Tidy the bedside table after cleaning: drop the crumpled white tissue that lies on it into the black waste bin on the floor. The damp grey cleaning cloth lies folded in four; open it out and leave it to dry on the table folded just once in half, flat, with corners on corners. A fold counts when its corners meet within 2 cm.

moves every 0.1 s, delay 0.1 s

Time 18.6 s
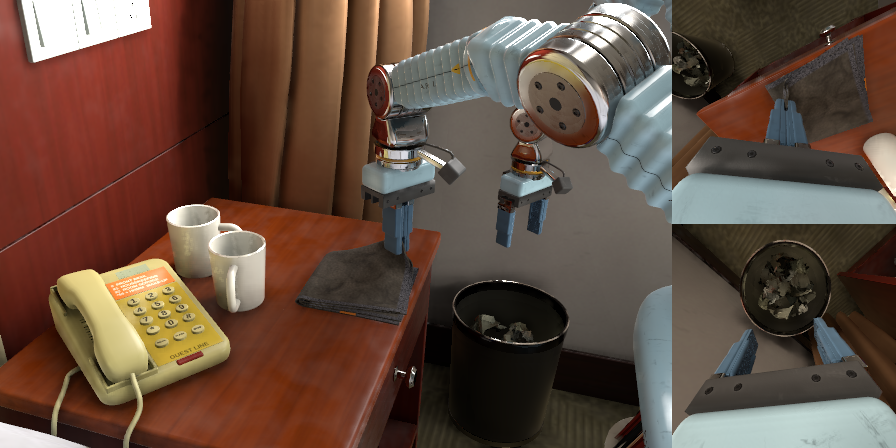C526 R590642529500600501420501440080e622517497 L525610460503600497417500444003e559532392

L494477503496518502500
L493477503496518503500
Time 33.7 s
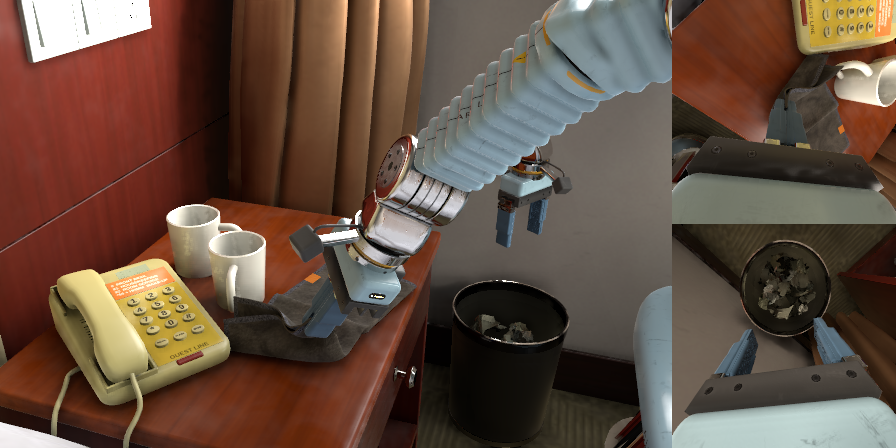C526 R590642529500600501420501440080e622517497 L497609405455587520472465590003e564506346

L507506489509483495500
L508507488509484495500
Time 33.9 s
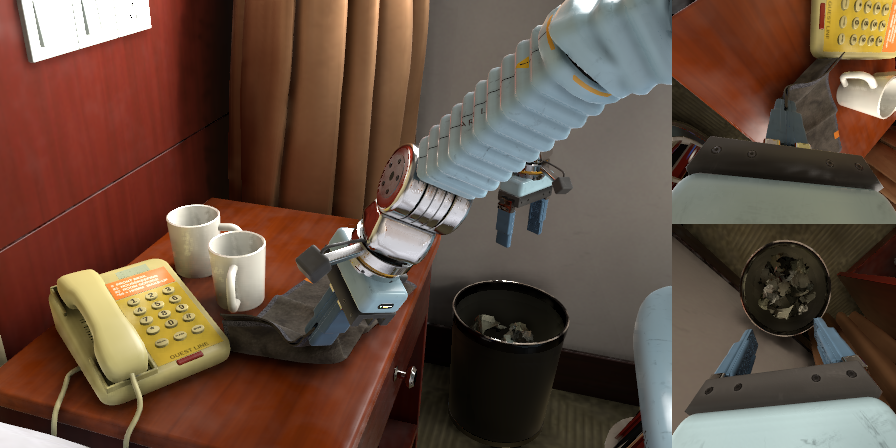C526 R590642529500600501420501440080e622517497 L498611402456588520457460581003e565506346

L507506488509484495500
L506506489509483495500
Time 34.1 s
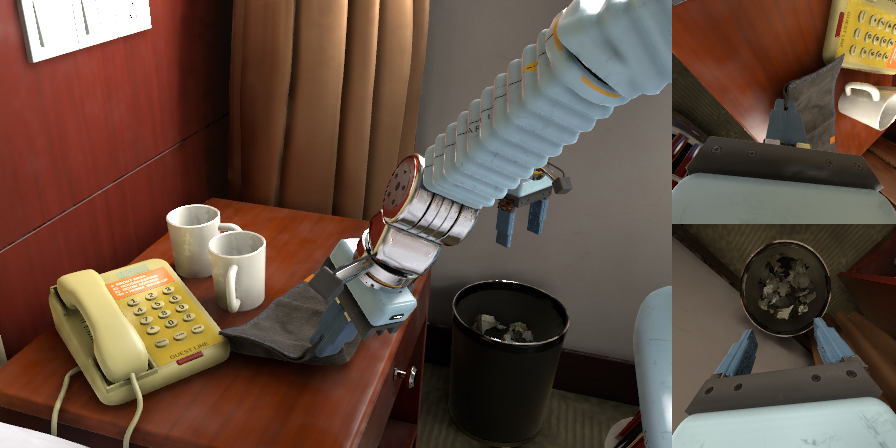C526 R590642529500600501420501440080e622517497 L500612400457588521450457575003e565505346

L505506489509483496500
L505505488508483498500
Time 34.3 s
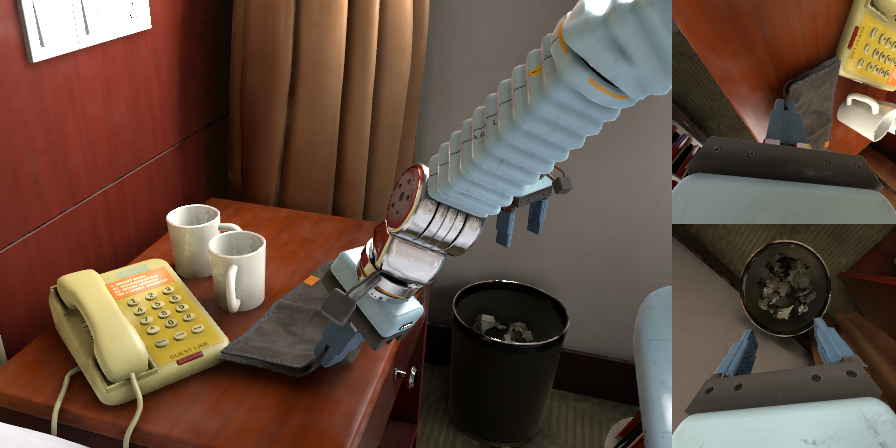C526 R590642529500600501420501440080e622517497 L501613398457588521439454565003e566505346

L504505488507483499500
L504504489506484499500
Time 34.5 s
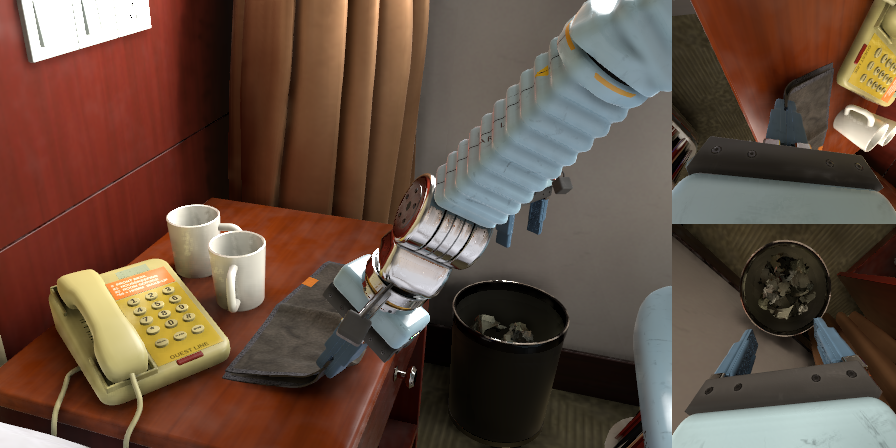C526 R590642529500600501420501440080e622517497 L501614396455587521432452555003e568504348

L503503492504489499500
hold
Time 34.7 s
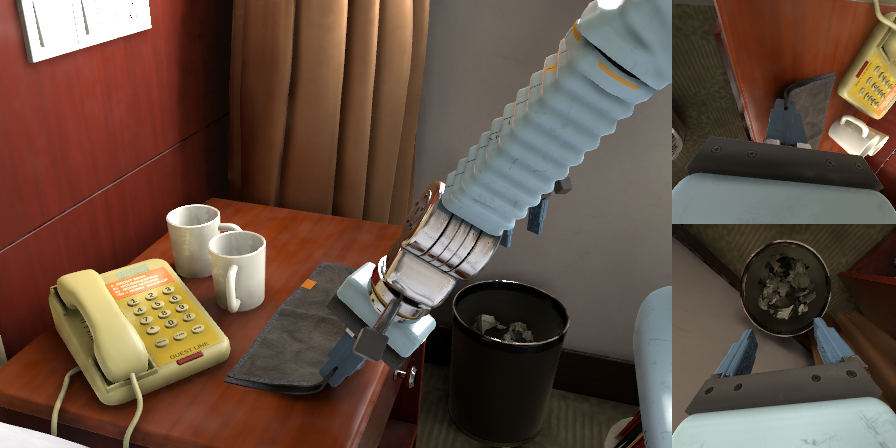C526 R590642529500600501420501440080e622517497 L502616394454587520426450545003e570503351

hold
L500499499
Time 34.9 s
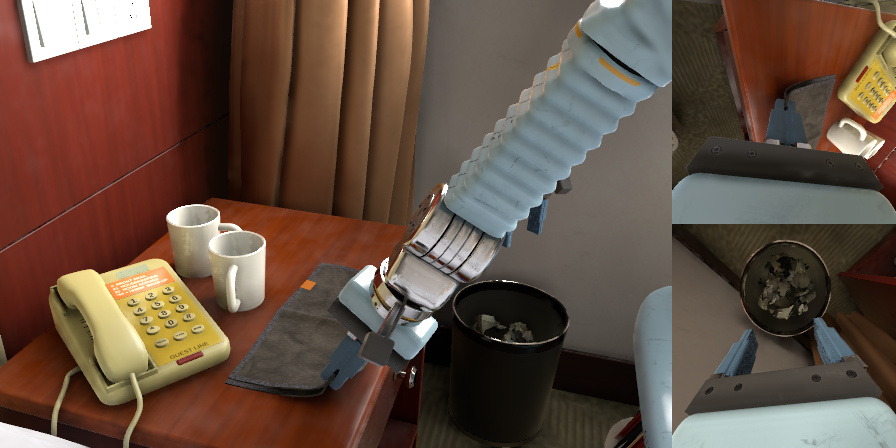C526 R590642529500600501420501440080e622517497 L502616393454587519425450544003e571503353

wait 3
L500498500
hold
hold
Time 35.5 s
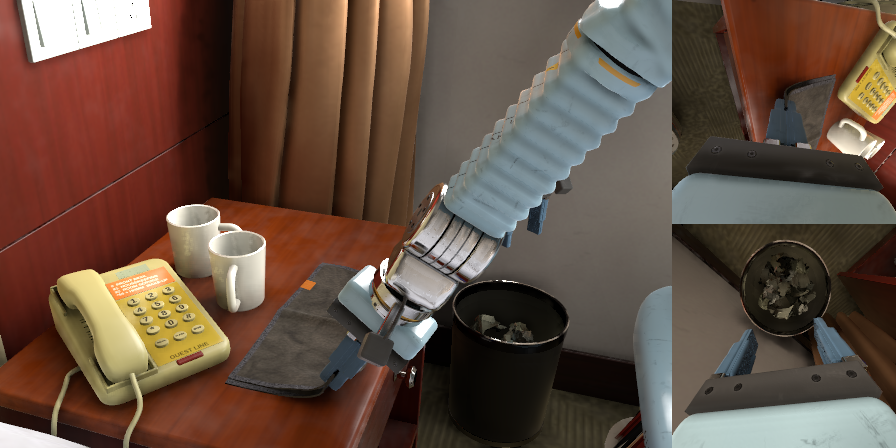C526 R590642529500600501420501440080e622517497 L502616393454587519425450544003e570503352

hold
L500499500500500500525
hold
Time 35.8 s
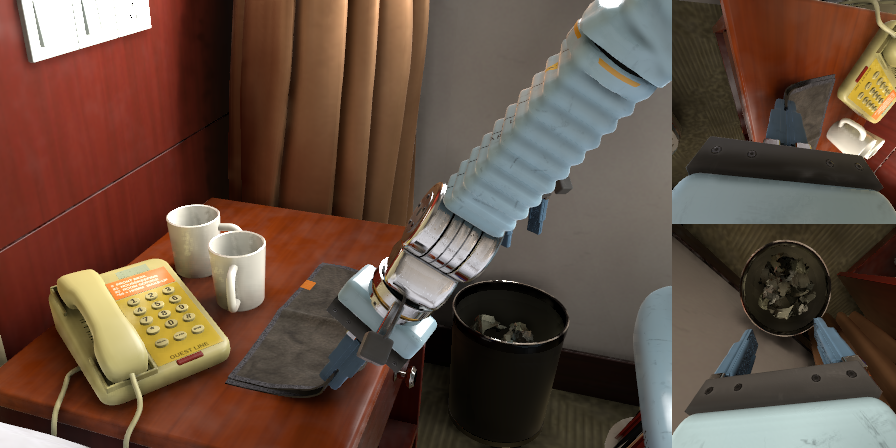C526 R590642529500600501420501440080e622517497 L502616393454587519425450544003e570503352

hold
hold
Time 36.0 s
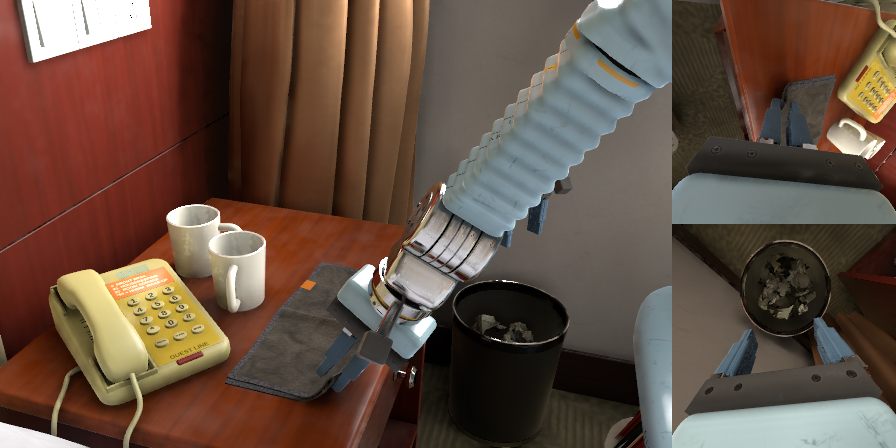C526 R590642529500600501420501440080e622517497 L502616394454587519425450544020e570503352

hold
hold
L504493498
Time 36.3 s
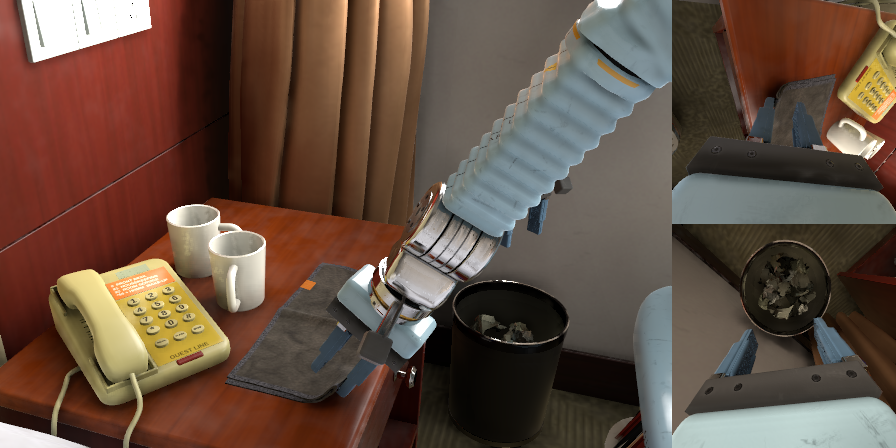C526 R590642529500600501420501440080e622517497 L502616394454587519425450544028e570503352

L509483496
L514473494500500500540
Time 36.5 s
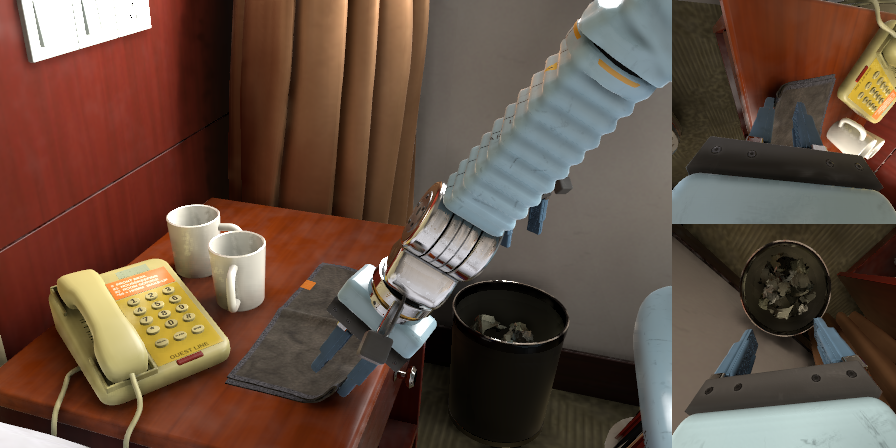C526 R590642529500600501420501440080e622517497 L502615393454587519425450544028e571502351

L518467494498500498540
L522461495497500494534
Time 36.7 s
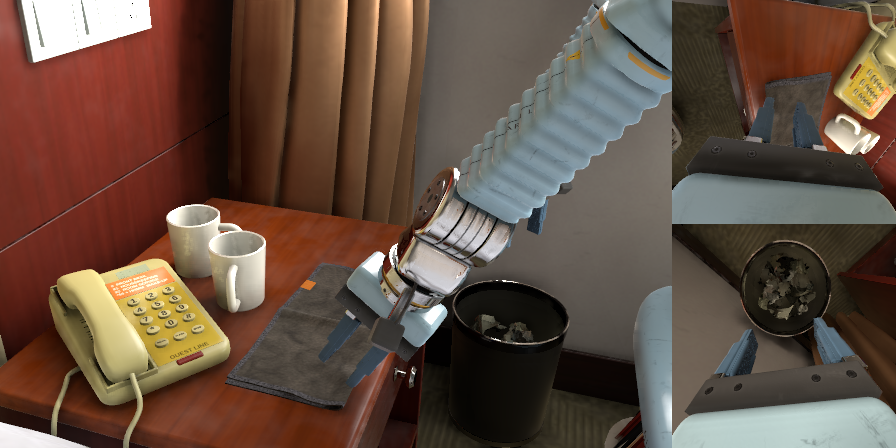C526 R590642529500600501420501440080e622517497 L505610392454587519425450544036e574500346

L526456496495500491500
L525458497495500490500
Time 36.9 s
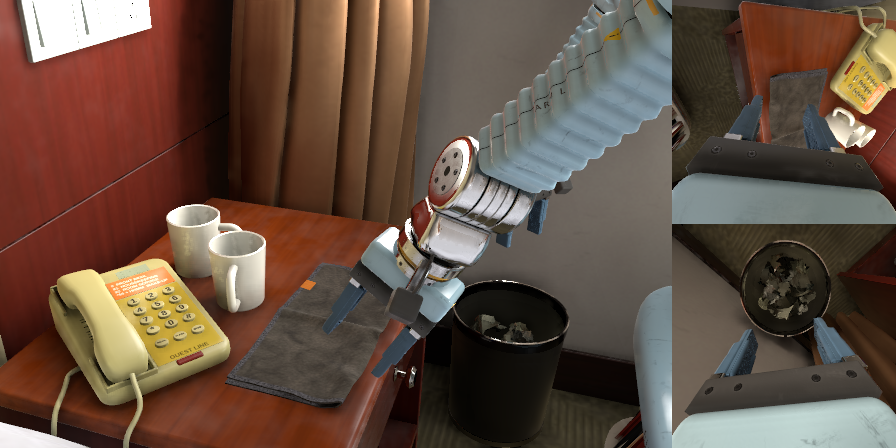C526 R590642529500600500420501440080e622517497 L509602391456588517423454545065e578498338

L521466499496500492500
L514478500497500494500
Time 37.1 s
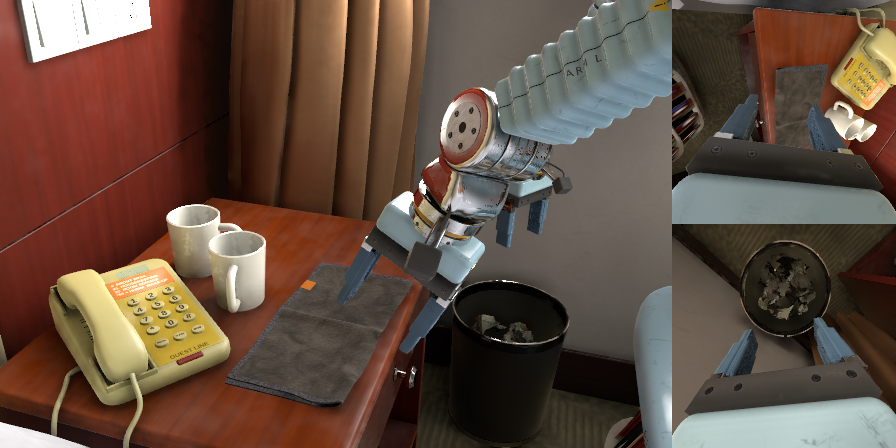C526 R590642529500600501420501440080e622517497 L514593391462592514421460546070e583497333

L506490500
hold
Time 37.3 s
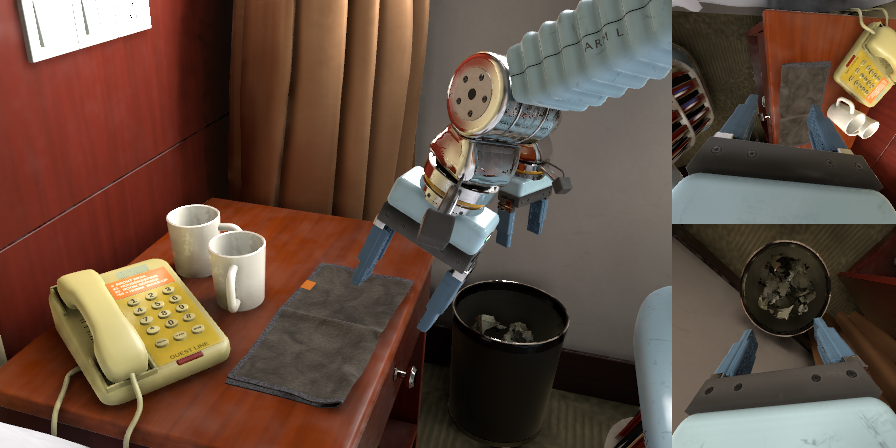C526 R590642529500600501420501440080e622517497 L518589391466593512419465547070e585496331

hold
hold
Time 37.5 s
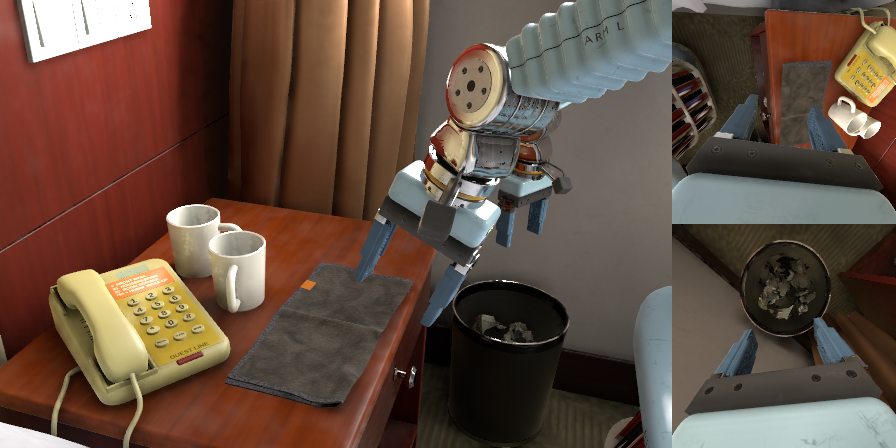C526 R590642529500600501420501440080e622517497 L518588391467594511419466547070e585496331

hold
hold
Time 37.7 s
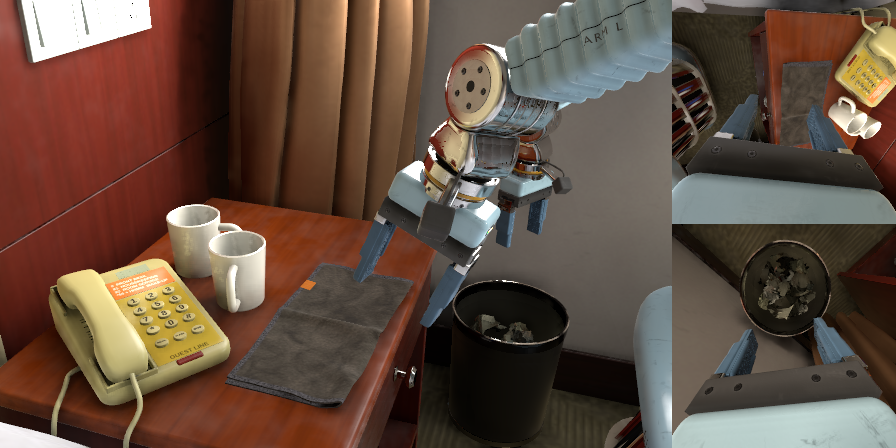C526 R590642529500600501420501440080e622517497 L518588391467594511419466547070e585496331

hold
hold
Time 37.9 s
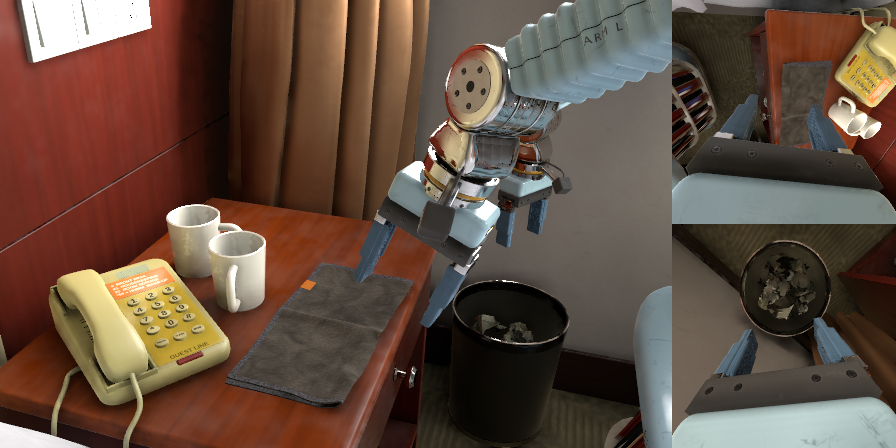C526 R590642529500600501420501440080e622517497 L518588391467594511419466547070e585496331

hold
hold
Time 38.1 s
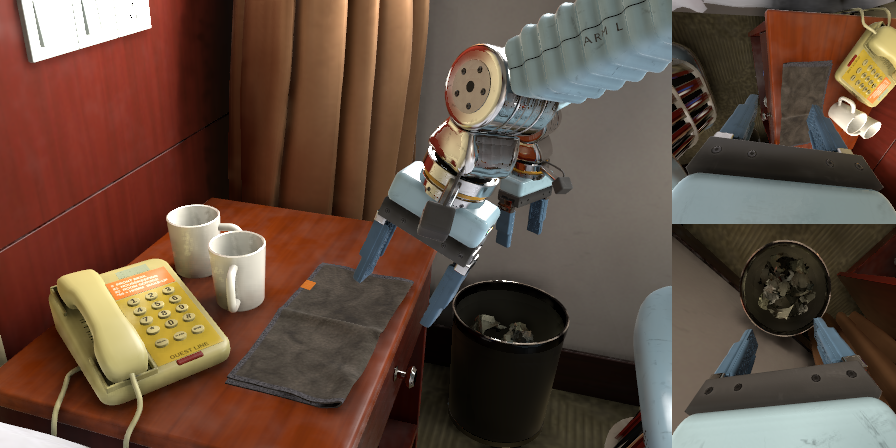C526 R590642529500600501420501440080e622517497 L518588391467594511419466547070e585496331

hold
hold
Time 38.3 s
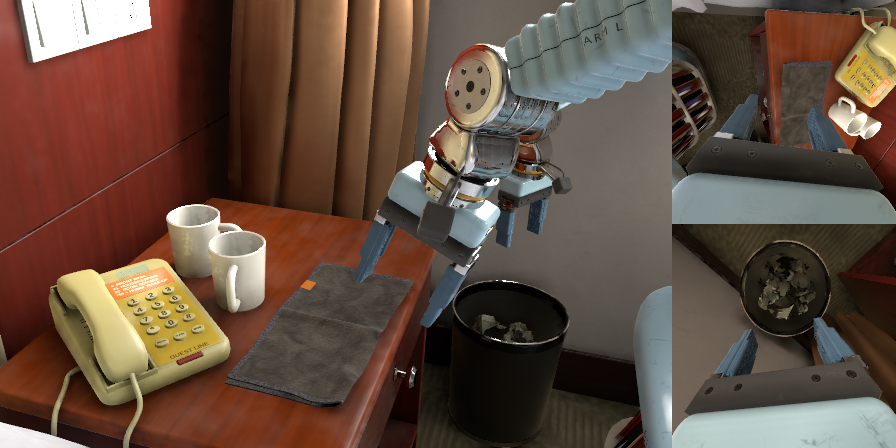C526 R590642529500600501420501440080e622517497 L518588391467594511419466547070e585496331

done
